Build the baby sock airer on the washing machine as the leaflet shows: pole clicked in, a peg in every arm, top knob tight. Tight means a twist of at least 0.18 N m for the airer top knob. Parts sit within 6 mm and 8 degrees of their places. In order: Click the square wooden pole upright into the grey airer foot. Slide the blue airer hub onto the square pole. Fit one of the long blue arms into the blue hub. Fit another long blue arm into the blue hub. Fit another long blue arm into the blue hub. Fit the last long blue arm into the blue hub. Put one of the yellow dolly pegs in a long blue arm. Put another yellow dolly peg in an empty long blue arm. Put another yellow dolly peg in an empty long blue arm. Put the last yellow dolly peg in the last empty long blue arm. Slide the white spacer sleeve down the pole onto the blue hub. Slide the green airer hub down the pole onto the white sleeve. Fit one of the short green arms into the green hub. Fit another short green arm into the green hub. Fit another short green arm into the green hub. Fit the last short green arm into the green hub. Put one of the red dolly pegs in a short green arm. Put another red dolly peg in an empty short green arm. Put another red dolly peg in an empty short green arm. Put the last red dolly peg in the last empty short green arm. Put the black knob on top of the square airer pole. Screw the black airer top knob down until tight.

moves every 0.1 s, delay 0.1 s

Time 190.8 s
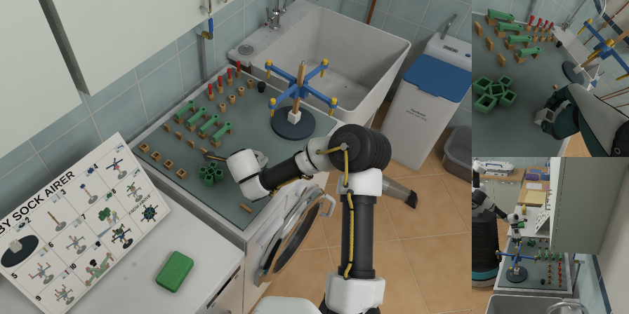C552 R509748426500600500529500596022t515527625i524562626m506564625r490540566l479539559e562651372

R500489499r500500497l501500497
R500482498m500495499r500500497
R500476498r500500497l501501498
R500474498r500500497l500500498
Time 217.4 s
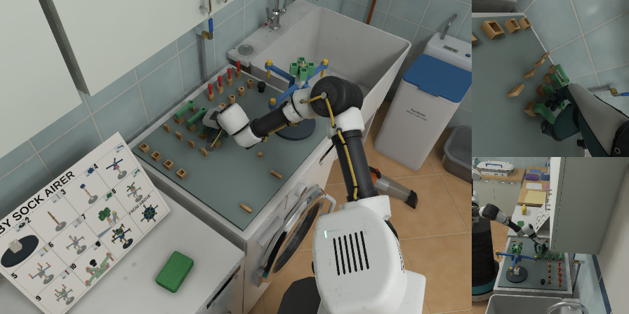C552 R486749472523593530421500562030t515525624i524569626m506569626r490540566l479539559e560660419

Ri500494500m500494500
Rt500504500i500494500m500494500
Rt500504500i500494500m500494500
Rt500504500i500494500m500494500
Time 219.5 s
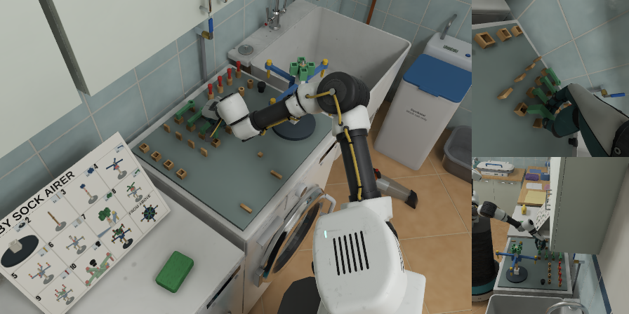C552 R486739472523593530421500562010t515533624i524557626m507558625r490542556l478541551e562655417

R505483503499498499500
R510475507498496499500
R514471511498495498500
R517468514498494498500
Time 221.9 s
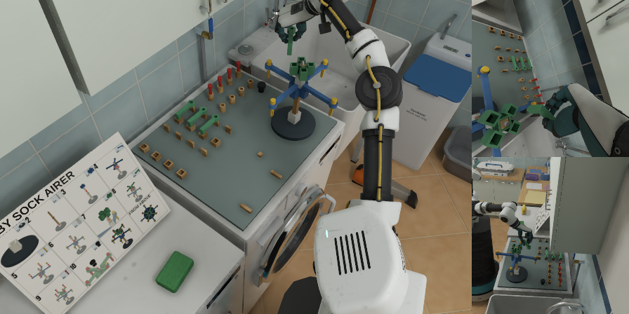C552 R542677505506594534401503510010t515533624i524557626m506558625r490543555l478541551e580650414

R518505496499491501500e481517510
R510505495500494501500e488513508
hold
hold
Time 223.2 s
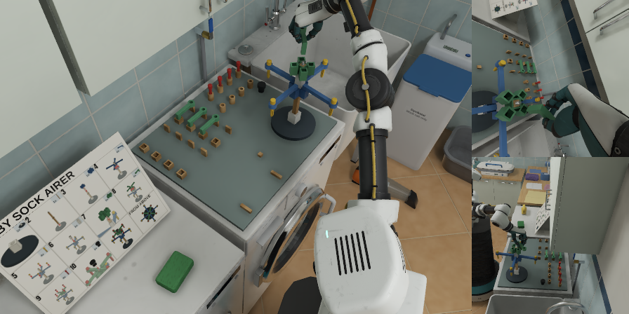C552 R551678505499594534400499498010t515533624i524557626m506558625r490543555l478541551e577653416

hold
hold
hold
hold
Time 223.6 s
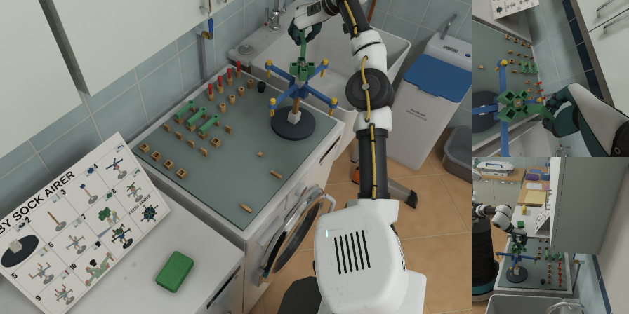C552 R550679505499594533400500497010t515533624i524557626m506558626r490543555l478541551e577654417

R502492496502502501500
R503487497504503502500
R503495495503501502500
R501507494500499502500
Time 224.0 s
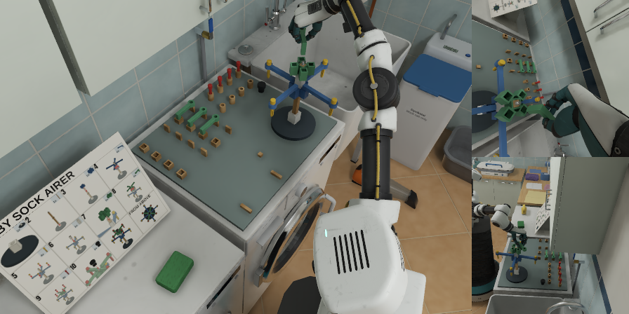C552 R551677505499594535400499500010t515533624i524557626m506558626r490543555l478541551e582652415

R499510495
hold
hold
hold
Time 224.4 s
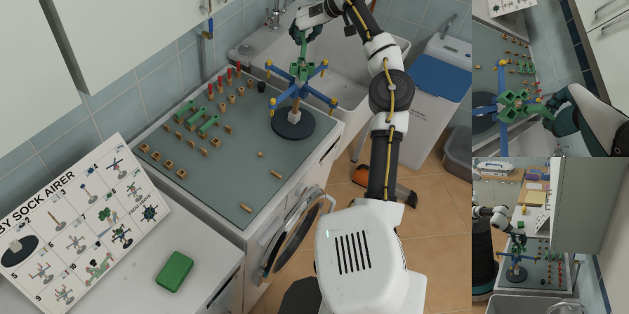C552 R551680505497594535400497499010t515533624i524557626m506558626r490543555l478541551e588653415

hold
hold
R501502497499500502500
R501505498497500503500
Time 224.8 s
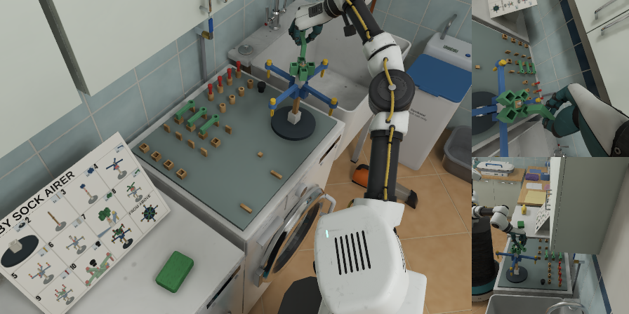C552 R551679505497594535400497499010t515533624i524557626m506558626r490543555l478541551e588653415

R503506499496500504500
R502504499496500504500
R501503497
R500502496
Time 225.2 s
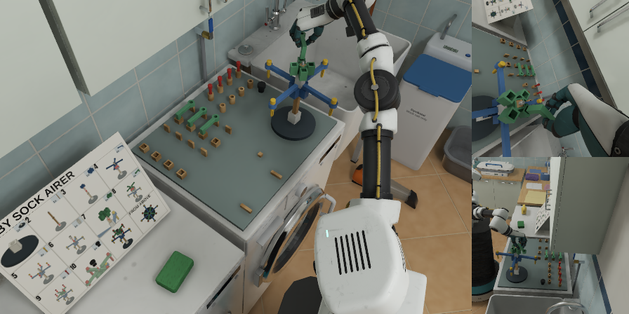C552 R551682506492595530400492499010t515533624i524557626m506558626r490543555l478541551e582655417

R502501496
R503501496
R503502496501500499500
R501502495502500498500
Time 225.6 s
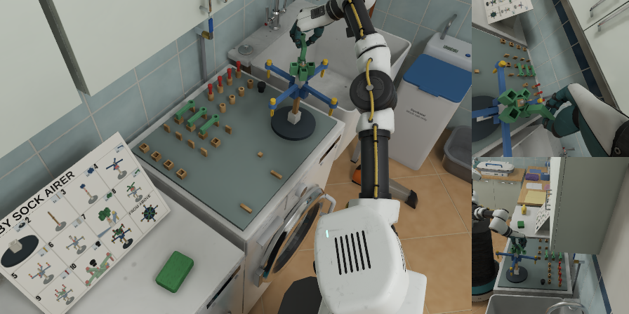C552 R551683506492595530400491499010t515533624i524557626m506558626r490543555l478541551e580656418

R500503493504500496500
R497501492506500495500
R497498494505499497500
R498497496
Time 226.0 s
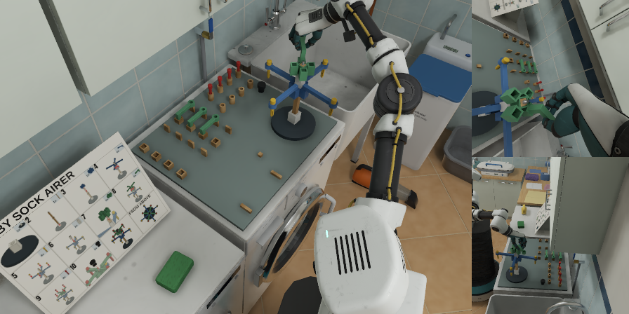C552 R551684505496594535400497498010t515533624i524557626m506558626r490543555l478541551e593657416

R499498497
hold
hold
hold
R501499496
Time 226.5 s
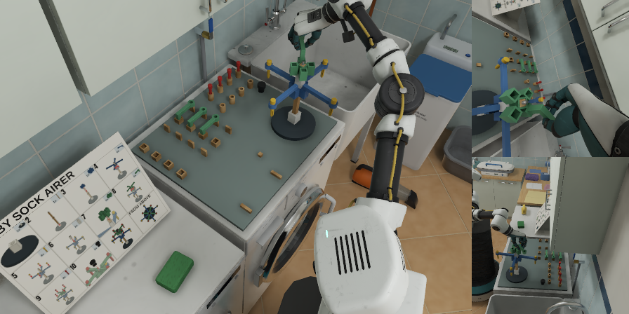C552 R550684505497593536400497498010t515533624i524557626m506558626r490543555l478541551e594657415

R501500495
R501500495
R501499495
hold
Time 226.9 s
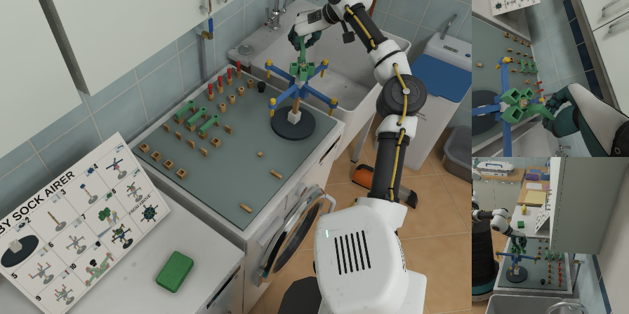C552 R551684504496593536400497498010t515533624i524557626m506558626r490543555l478541551e595658415

hold
R501504496499500500500t502511497m499495497
R501509496498501499500
R501511496
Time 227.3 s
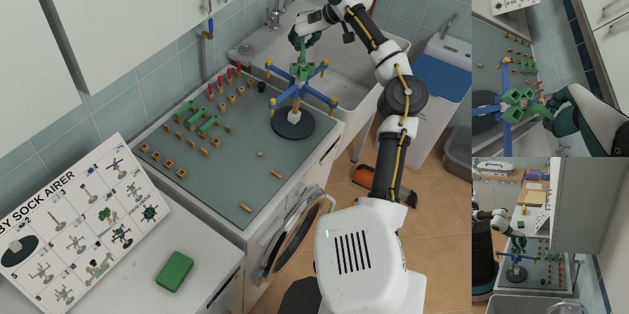C552 R551685504497593536400497498010t515533624i524557626m506558626r490543555l478541551e596658416

R500510496499500499500
R501507496499500500500
R501505496
R501502495
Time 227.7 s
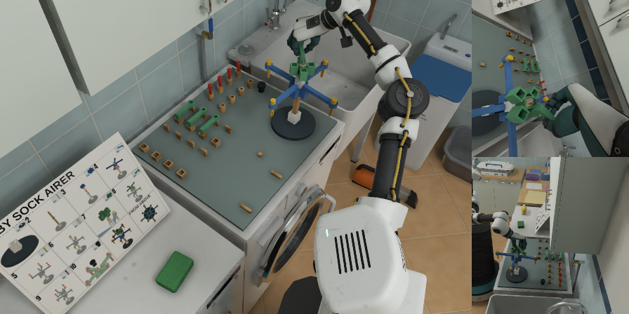C552 R551689504498594534400498498010t514533624i524557626m505558625r490543555l478541551e598661417

hold
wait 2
Rt502505499i500497499m500498499
R501499496t500499500i500499500m500499500
R501498496t500498500i500502500m500502500
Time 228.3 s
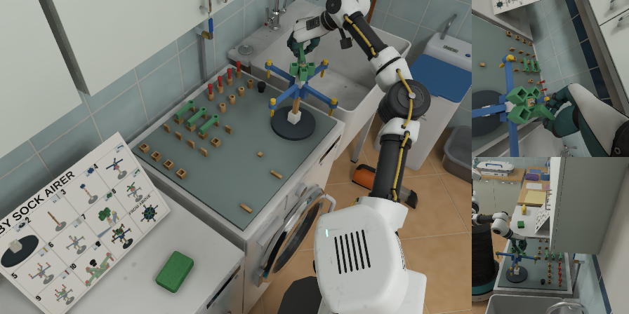C552 R551690504498594534400498499010t514533624i524557626m505558625r490543555l478541551e599663417

R501497496t500496500i500504500m500504500
R501491496t501491500i500514500m500511500r500499502l500499501
R500484496t501493500i500513499r500496504l500498505
R492477494499505501500t501497500i500507499m501506500r500499505l500499504
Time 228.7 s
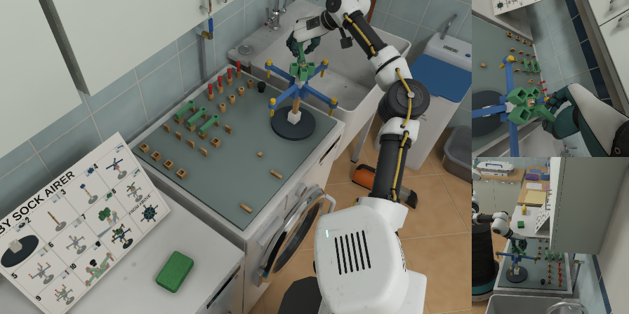C552 R551689504498594533400498499021t514528624i524564626m505563625r490543556l478541551e598661416

R481477492497510503500i500500499r500499503
R470488491495513504500i500498500r500501504l501499504
R462503491493514504500l501499504
R458518491492514505500r500501503
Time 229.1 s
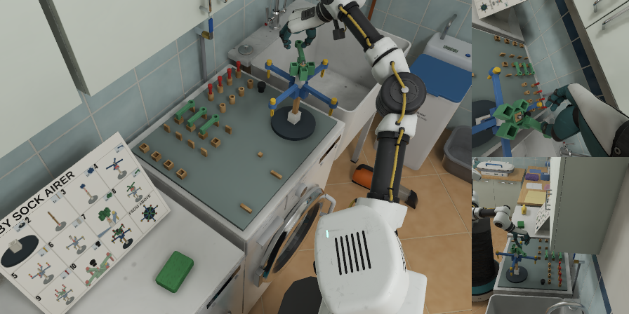C552 R544682502498595530401495510030t515524624i524570625m506569625r490541561l478540556e593654414

R458527492492513506500r500500502l500500502
R459532491492513506500
R460533491493513506500r500499501
R461534489493512507500r500499501
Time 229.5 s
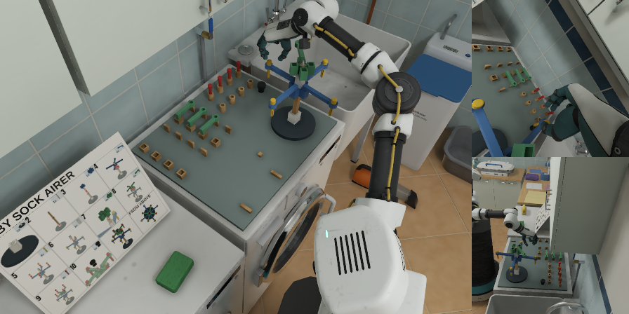C552 R527692499497598518405491530030t515524624i524569625m506569625r490541565l478539560e592656416

R462536488493512507500
R464536487493512507500
R466535487493511507500
R469533487493510508500
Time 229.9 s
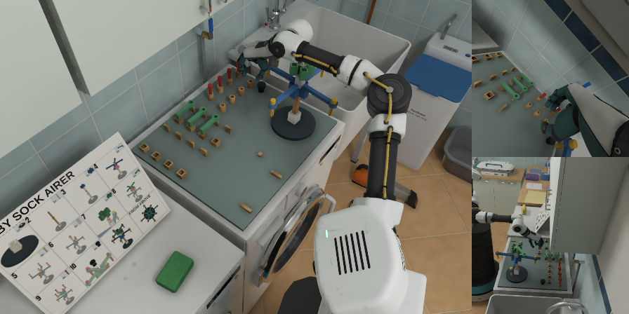C552 R511707494491599509412488547030t515524624i524569625m506569625r490540566l478539560e589660418

R473530488494509507500
R480523490496507506500
R486516492497505504500
R493507494
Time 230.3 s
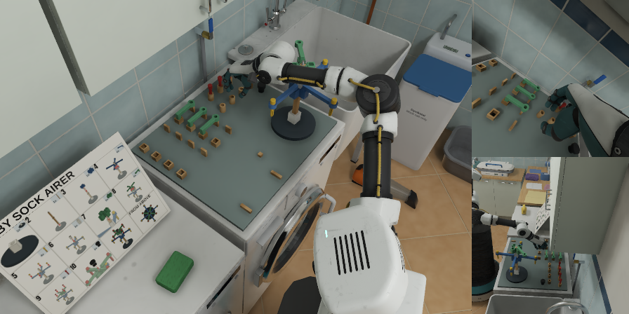C552 R499720490483598502420485558030t515524624i524569625m506569625r490540566l478539560e585662420

hold
hold
hold
hold
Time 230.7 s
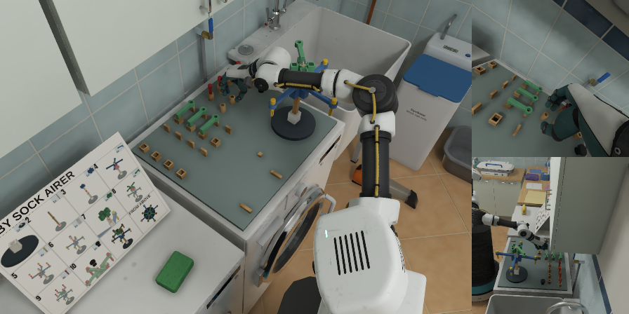C552 R497722489481598501422484560030t515524624i524569625m506569625r490540566l478539560e583662420

hold
R502498498
hold
R502498498
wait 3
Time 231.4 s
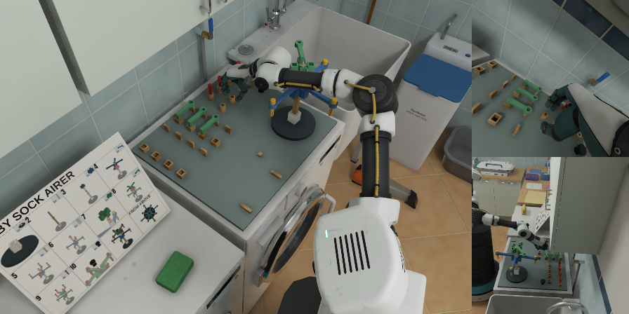C552 R497722490481598501422484560030t515524624i524569625m506569625r490540566l478539560e583662420

B499498503
B497494510
R502498498 B493488521
B490481532
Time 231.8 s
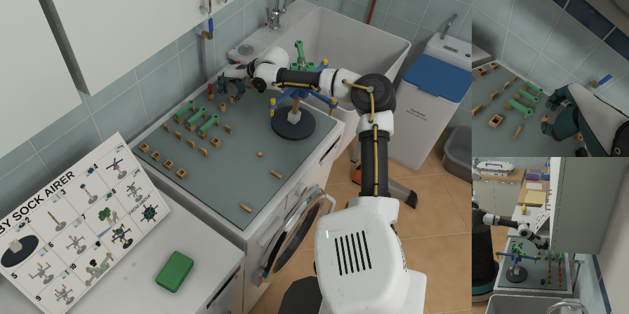C552 R494722489481598501420484558030t515524624i524569625m506569625r490540566l478539560e583662421

B487475541
B485470549
B483466555
B482464559
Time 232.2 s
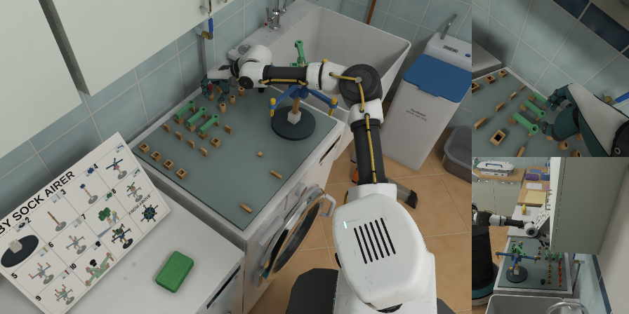C552 R480722487481598498413484547030t515524624i524569625m506569625r490540566l478539560e577662430

B482463562
B482462562
B482464560
B483466556
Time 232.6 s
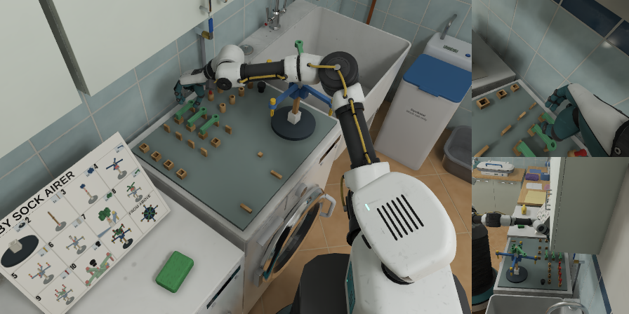C552 R459722480482598495406484530030t515524624i524569625m506569625r490540566l478539560e565662442

B485469550
B487475542
B489480534
B493487523
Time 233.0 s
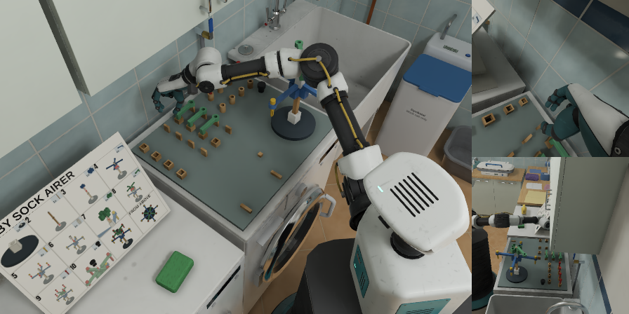C552 R445722472483598492403484517030t515524624i524569625m506569625r490540566l478539560e554661450

B496493512
hold
hold
hold
